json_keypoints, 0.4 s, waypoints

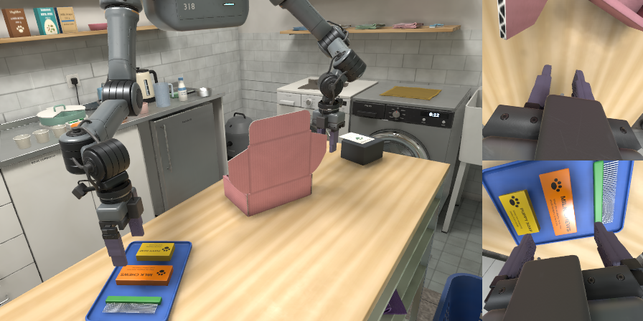R 455 -428 99, 0 2 -100, 82 -57 -1, 92. L 337 266 125, 0 0 -100, -97 -24 0, 35. Base. Camera 1127 -501 559, -80 44 -40, 50 86 -6
{"right": {"points": [453.9, -430.3, 218.9, 408.7, -395.8, 99.3, 500.3, -460.0, 98.5]}, "left": {"points": [337.3, 266.4, 245.3, 310.7, 259.6, 125.4, 363.7, 272.4, 125.3]}, "base": [0.0, 0.0, 0.000]}

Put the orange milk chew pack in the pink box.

{"right": {"points": [470.8, -406.9, 154.3, 427.0, -376.6, 34.4, 513.9, -437.2, 34.1]}, "left": {"points": [337.4, 266.8, 245.4, 310.8, 260.1, 125.4, 363.9, 272.9, 125.3]}, "base": [-0.1, 0.1, 0.000]}
